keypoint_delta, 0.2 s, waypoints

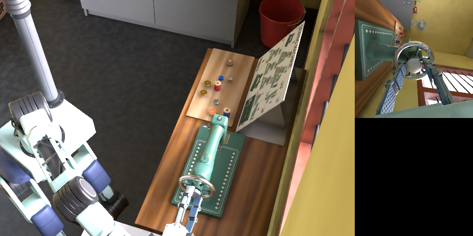R 22 1372 718, 32 0 95, -39 -91 14, 51. Base. Camera 1547, -2 80 60, 100 2 0

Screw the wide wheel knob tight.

R500501500525478492475518508 B500500500
